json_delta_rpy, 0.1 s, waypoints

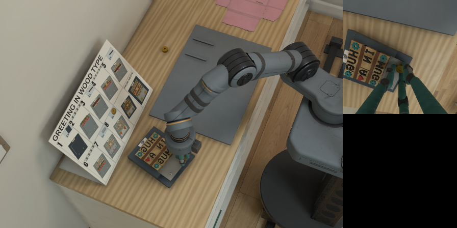R 475 296 35, 0 0 -100, -58 -81 0, 23. Base. Camera 142 884 1644, 24 -40 -88, -91 -41 -6

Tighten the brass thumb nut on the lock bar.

{"arm": {"position": {"x": 0.0, "y": 0.2, "z": 0.9}, "rotation": {"roll": 0.0, "pitch": 0.0, "yaw": -42.1}, "grip": 0.17}}
